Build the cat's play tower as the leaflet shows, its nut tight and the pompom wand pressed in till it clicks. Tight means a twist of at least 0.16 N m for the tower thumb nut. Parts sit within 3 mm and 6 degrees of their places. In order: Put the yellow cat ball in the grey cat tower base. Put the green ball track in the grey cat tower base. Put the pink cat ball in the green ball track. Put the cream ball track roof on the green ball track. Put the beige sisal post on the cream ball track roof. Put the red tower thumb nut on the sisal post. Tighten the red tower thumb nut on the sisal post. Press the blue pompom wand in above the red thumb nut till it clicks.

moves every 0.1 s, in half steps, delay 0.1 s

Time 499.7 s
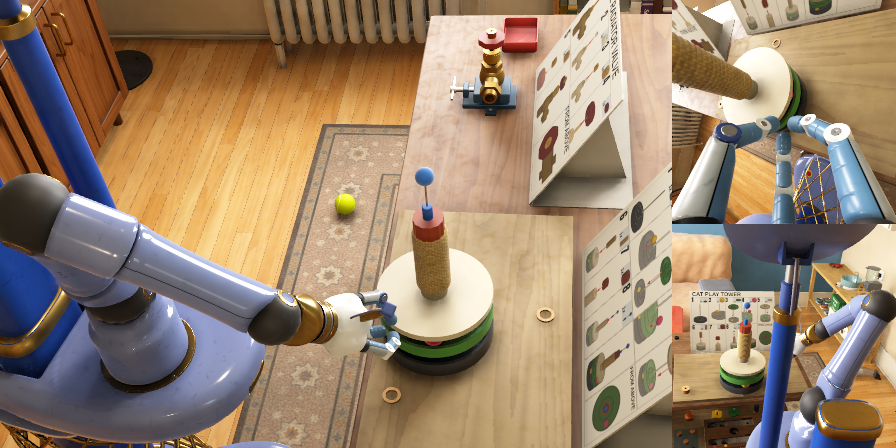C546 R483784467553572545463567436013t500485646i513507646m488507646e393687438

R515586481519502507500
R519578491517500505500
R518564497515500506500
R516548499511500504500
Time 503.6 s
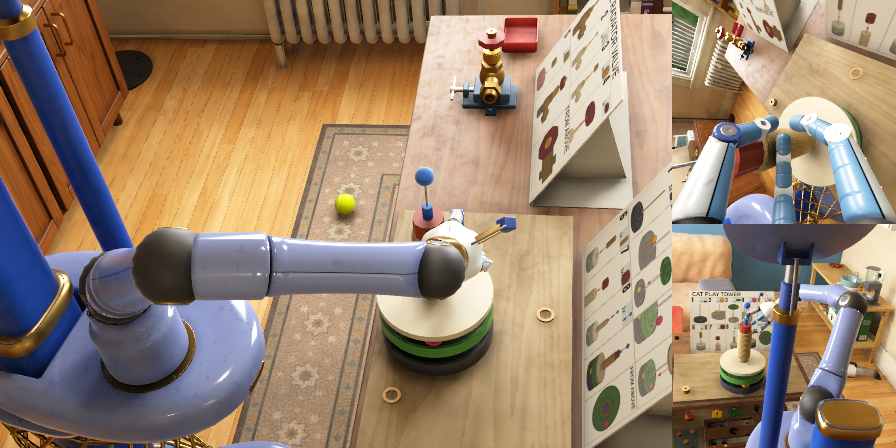C546 R513764492516564575490577437015t500484647i513508647m487507646e430704433

R504500499
R502500500
R502500500
hold
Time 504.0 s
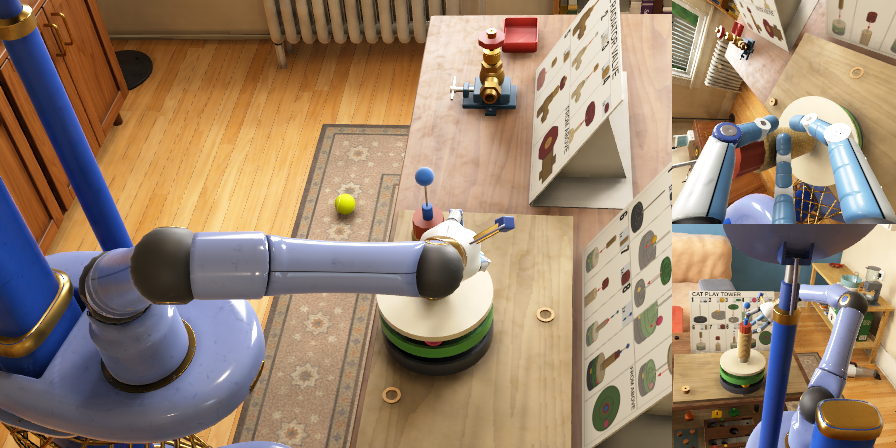C546 R512764492516564575490577437015t500484647i513508647m487507646e429704433

R504500501m499501501
R502500502
R502500502m498500501
R502500502m497500501
R504504499500500500500m496500501
R506502499m495500501
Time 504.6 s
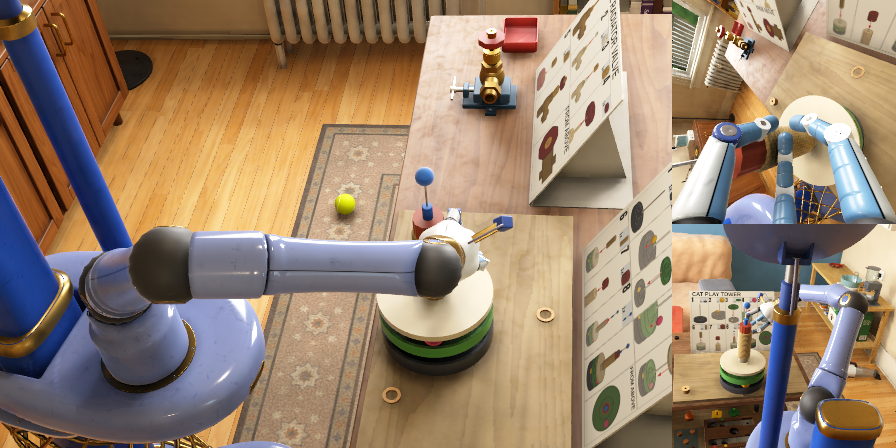C546 R512764492516564575490577437014t500484647i513508647m489508646e429703433

Rm495500501
Rm495499501
Rm495499502
Rm494499502
R504498499
R500498502
hold
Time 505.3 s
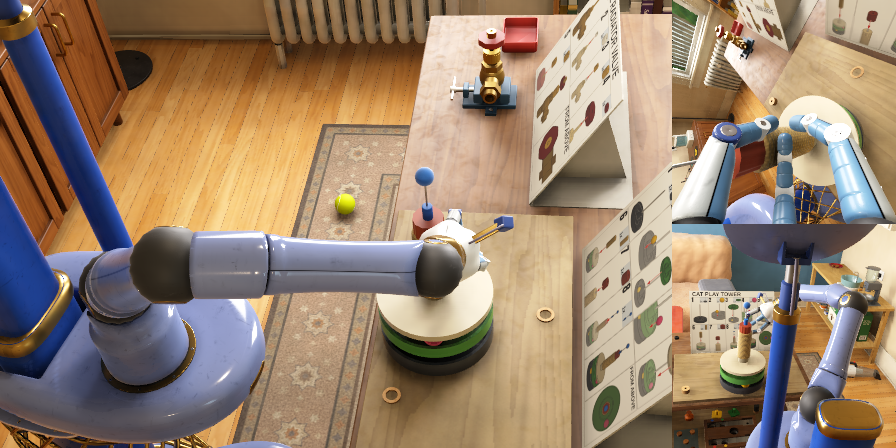C546 R512765492516564575490576436015t500484647i513508647m488508646e429703433

R500498502m493498502
R502498502
R504500501m492497502
R506500499m491496502
hold
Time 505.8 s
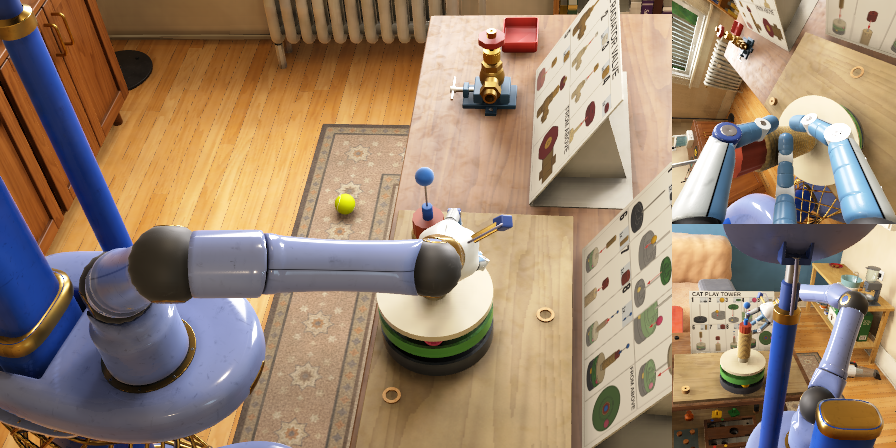C546 R512764492516564575490576436015t500484647i513508647m488509647e429703433

R504500501m492497501
Rm492497501
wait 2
R501498504m492497501
R499498504
R499498504m492496502
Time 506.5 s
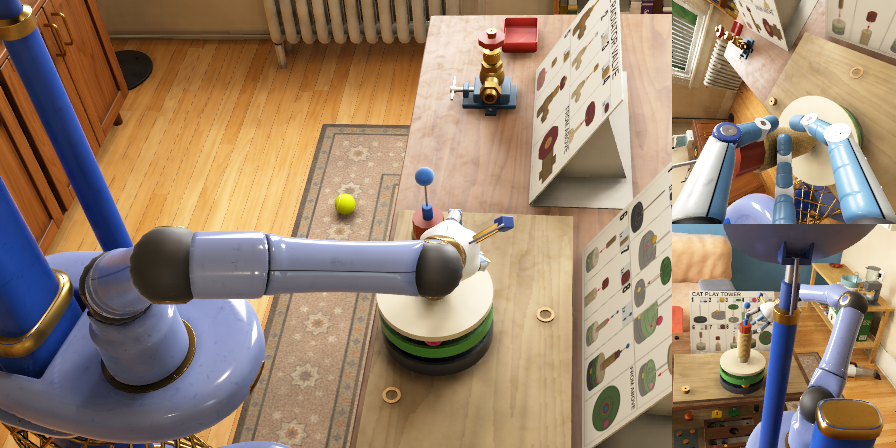C546 R512765492516565575490576436015t500484647i513508647m487508646e429703433

Rm491496502
R504498501
R506500501m490496502
R504500501
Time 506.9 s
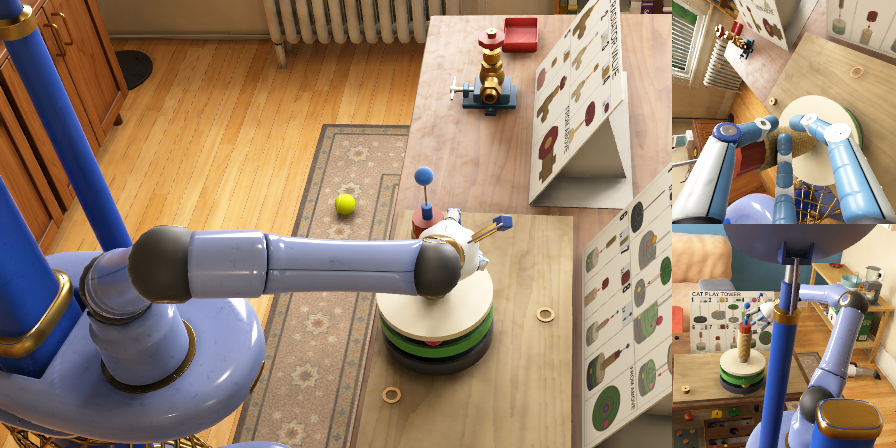C546 R512764492516565575491576436015t500484647i513508647m488508646e429703433

hold
Rm491496502
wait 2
R499498504
R497496507
hold
